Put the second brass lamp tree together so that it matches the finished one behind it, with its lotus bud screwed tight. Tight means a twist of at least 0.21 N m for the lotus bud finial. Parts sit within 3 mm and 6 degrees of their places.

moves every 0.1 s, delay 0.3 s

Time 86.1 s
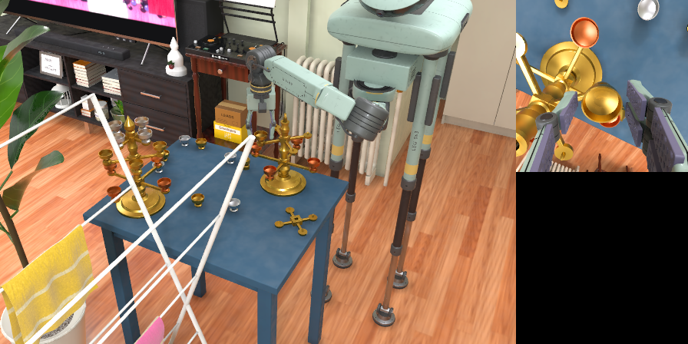C533 R501707618500600500400500496053e569664562

R461530467e483518497
R453539481e471520501
R450543486e464521505
R450543488
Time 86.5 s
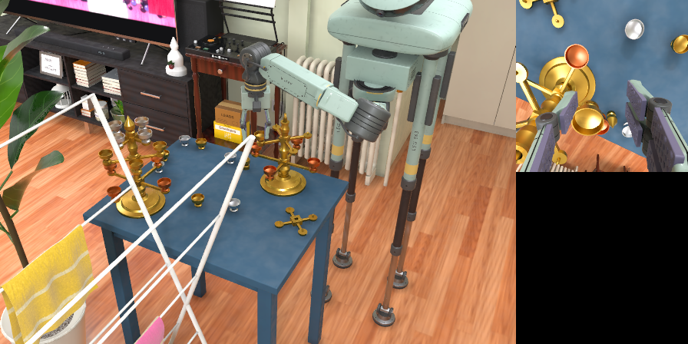C533 R494706605500600501400500496056e567669560

R450544489
R452542489
R454540490
R461534491
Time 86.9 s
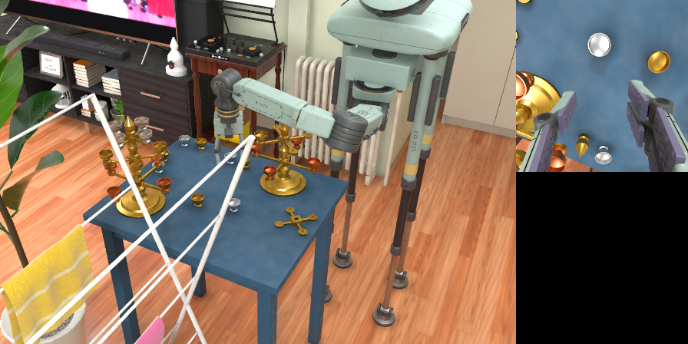C533 R473724599501600501400501496056e552678563

R471526494
R482516497
R490508499
R496503499
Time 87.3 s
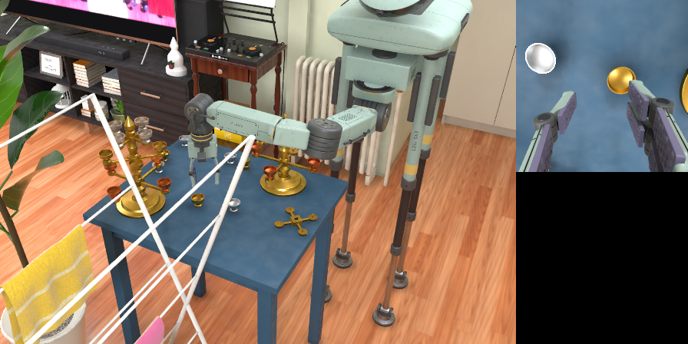C533 R455739595501600500400501496056e540686568

hold
hold
hold
R500508500
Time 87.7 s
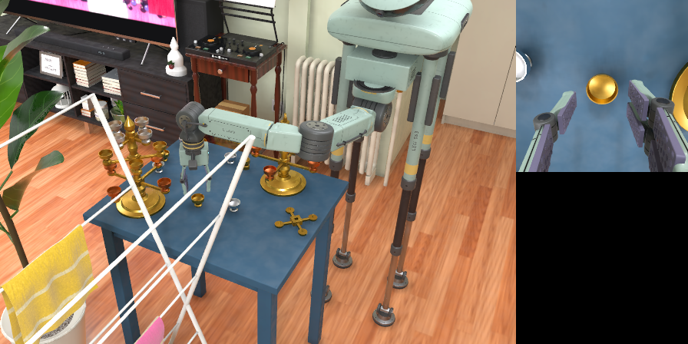C533 R451743594500600500400500496056e538687569

R500516500
R500520499
R500519500
R501515500
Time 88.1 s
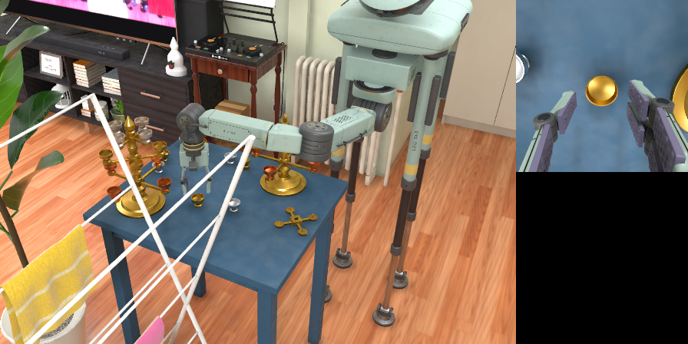C533 R451746594500600500400500496056e538688569

R500510500500500500460
R500505500500500500460
R500502500500500500460
R500500500500500500460
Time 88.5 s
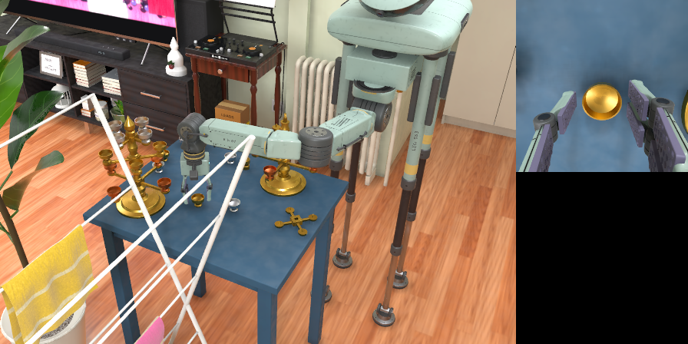C533 R451752594500600500400500496055e538691568

R500500500500500500460
hold
R500498500
R502488500
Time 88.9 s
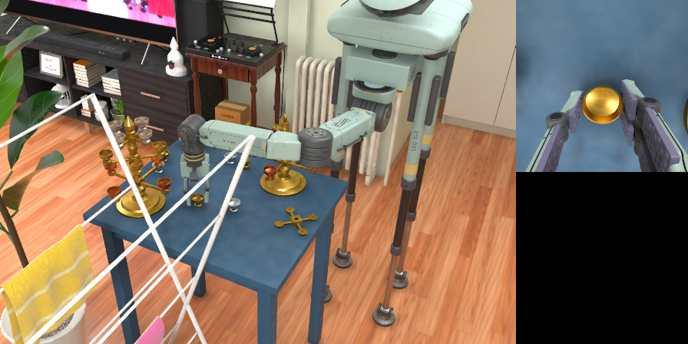C533 R451753594500600500400500496040e538692568

R506475501
R521467503
R537465506e528484485
R547466507
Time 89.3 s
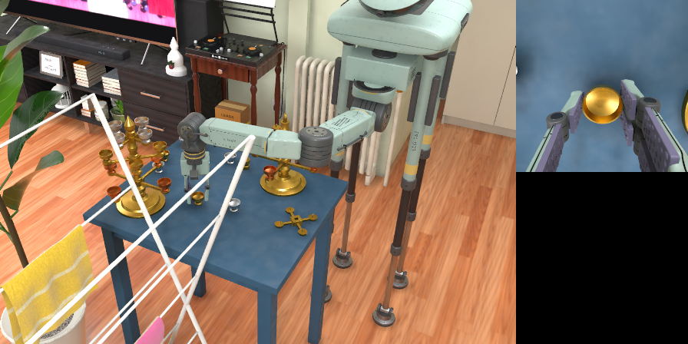C533 R452748594500600500400500496039e539689568

R550467509
R552467509
R552467509
R553467508
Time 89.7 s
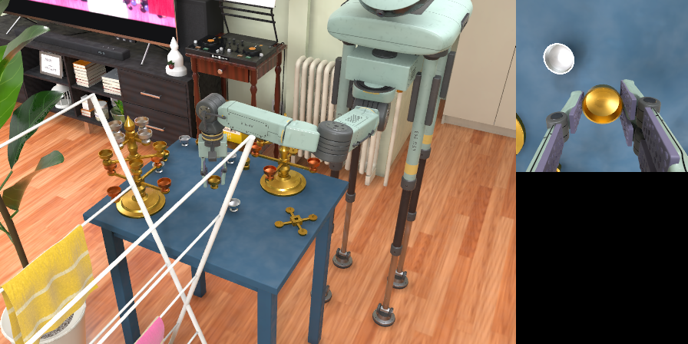C533 R470733597499600499400499496039e553682561

R553468509
R553467509e540487495
R553467509e538490497
R552467508
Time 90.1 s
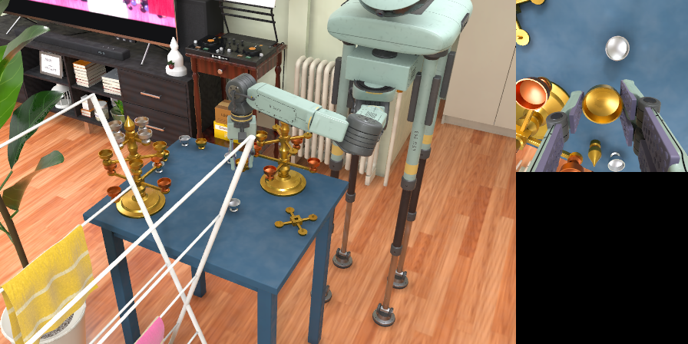C533 R492720601499600499400499496039e571674557

R552468509
R552468511
R552471514
R548480525e526493504
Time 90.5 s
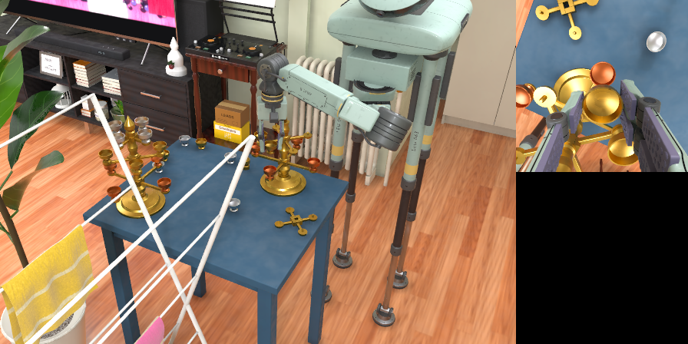C533 R515706604499600499400499496039e588669557

R542492536e516491505
R529505543e503488505
R516513543e493486505
R508514534
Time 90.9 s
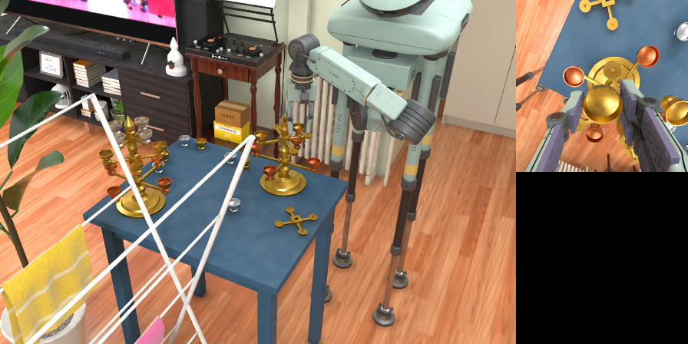C533 R535697614499600499400499496039e600665559

R504511524
R502506514
R500503507
hold
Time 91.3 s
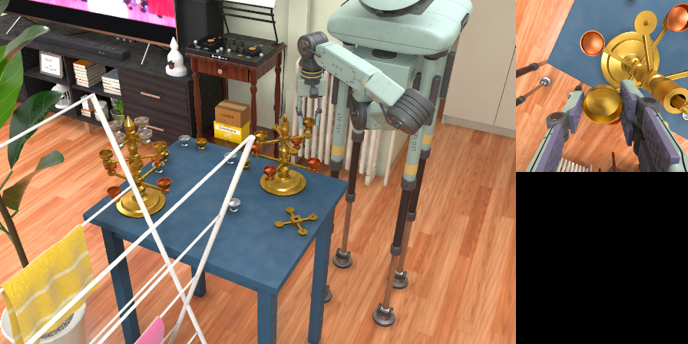C533 R540703628500600499400500496039e597659561

hold
hold
R501503500
R501507500
R501509499
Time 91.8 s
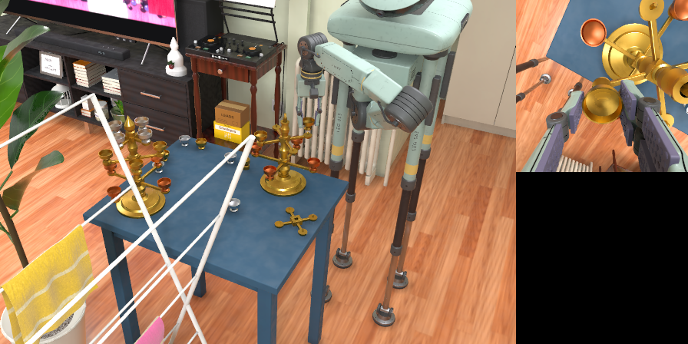C533 R540703630500600500400500496039e596659561

R500509500
R500509500
R500508500
R500505500
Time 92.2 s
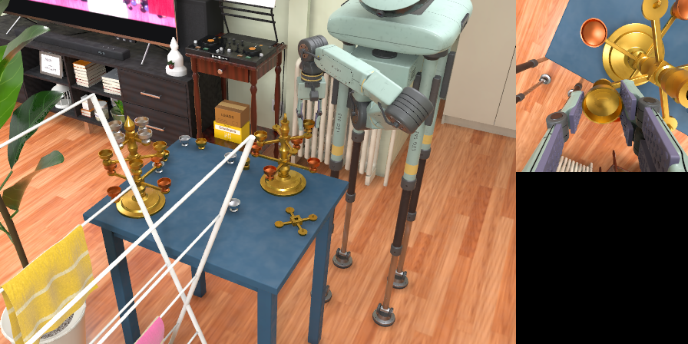C533 R540706630500600500400500496039e596660561

hold
hold
R500501500500500500515
hold
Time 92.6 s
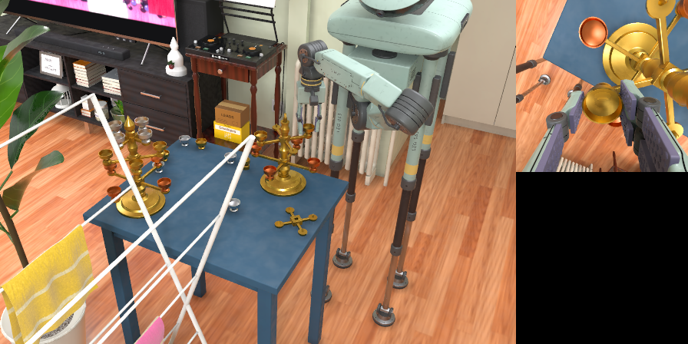C533 R540709630500600500400500496039e596660561

hold
hold
hold
hold
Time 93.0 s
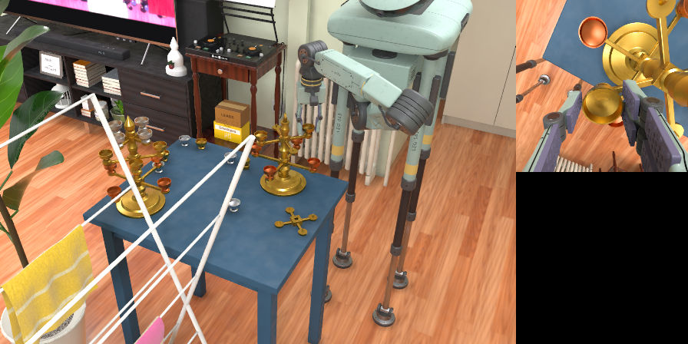C533 R540709630500600500400500496051e596660561

R500492499e499501499
R500479497e500498501
R500475483e509506497
R501483459e522523491
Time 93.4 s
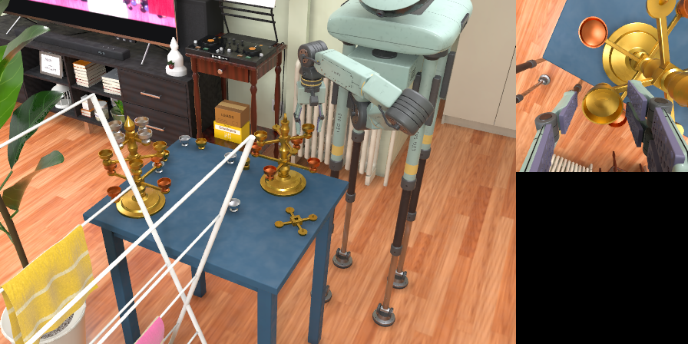C533 R540708630500600500400500496054e596661561

R491495444500500500506e520531488
R473504447e504521491
R455510460e490497500
R443513473e473486503
